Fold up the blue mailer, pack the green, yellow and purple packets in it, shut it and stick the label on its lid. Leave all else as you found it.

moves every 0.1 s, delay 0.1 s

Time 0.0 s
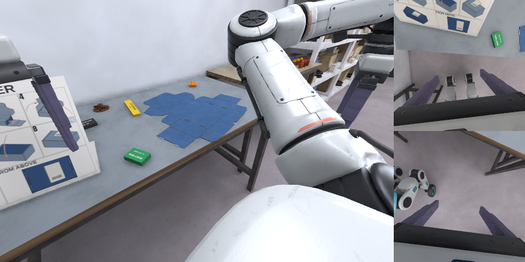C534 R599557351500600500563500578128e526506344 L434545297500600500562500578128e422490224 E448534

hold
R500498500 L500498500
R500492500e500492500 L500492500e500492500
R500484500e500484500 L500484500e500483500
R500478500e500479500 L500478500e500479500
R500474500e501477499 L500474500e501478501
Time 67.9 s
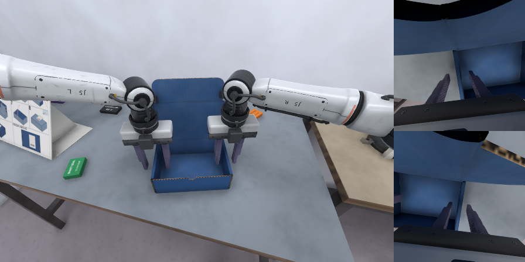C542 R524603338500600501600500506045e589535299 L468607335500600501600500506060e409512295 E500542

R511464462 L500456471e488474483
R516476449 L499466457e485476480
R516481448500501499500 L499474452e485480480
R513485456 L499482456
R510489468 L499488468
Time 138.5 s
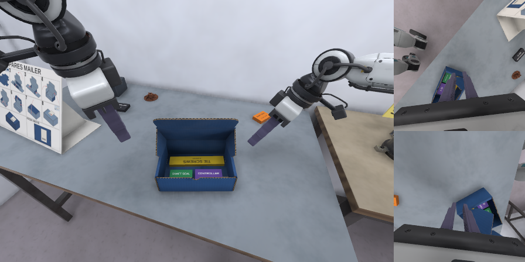C542 R544592349456589510445482418022e615522281 L458559325500598520456483588022e394491272 E500542

R489507532512477517500 L526458503498529506500e526485510
R488507531512478517500 L538465504498526505500e536485515
R483509529511478516500 L547481505498517503500e543488519
R476510525510479515500 L552495507498510502500e547492521
R462512515509482512500 L554501508499506501500e550496520
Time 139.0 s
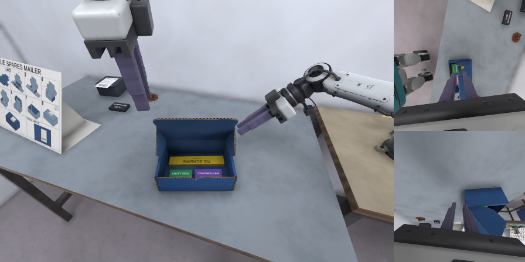C542 R535597365428569500490490401022e601540293 L479544327500599516495484599022e414484281 E500542

R450515505507486510500 L554503507499504500500e549500517
R446514499505488508500 L543503505e539501512
R449513497504490506500 L529503504500501500500e527502507
R459510496503493504500 L514501503e513501503
R472507497502496503500
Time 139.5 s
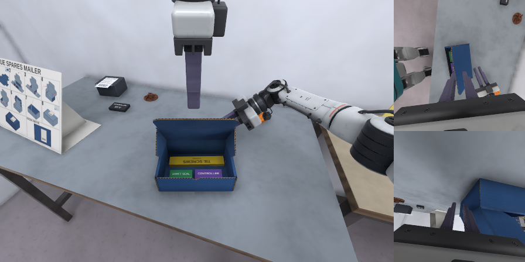C542 R508604365419558488514499401022e579550301 L500545329499599514500486599022e433485286 E500542

R486503499501498501500 L501500500
R496501500 L500501500
hold
hold
hold
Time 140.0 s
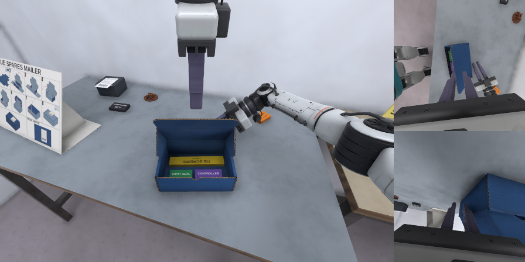C542 R504605365419557487515500401022e576551302 L500545329500599514500486599022e433485286 E500542

hold
hold
L499500500
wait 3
R499500499500500500478 L500500500500501500478
R497500497 L500502500
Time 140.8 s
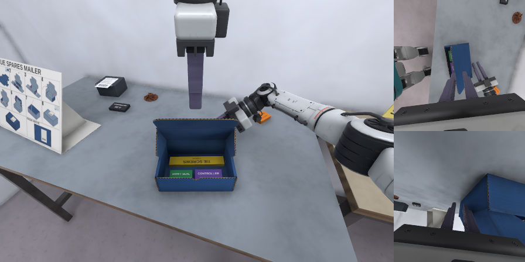C542 R504605365419557487515500401022e576551302 L499545329500599514500486599022e433485286 E500542

R494500494 L500513497499500500500
R492500491 L500525492
R491501490 L499526487
R492500491 L499522484
R495499493 L500517483501500499500
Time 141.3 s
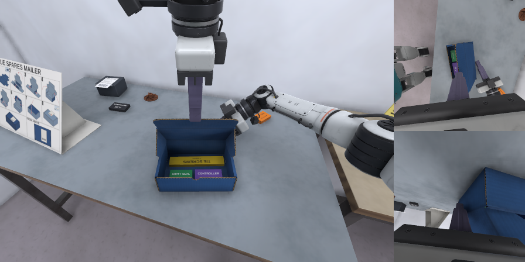C542 R500605360419558487515500401000e581551301 L499556324500599514501486599000e429487288 E500542

R497500497 L500518485502500500500
L500522485507500500500e497493493
L500526486512500500500
L499525493513500500500
L499521501511500500500
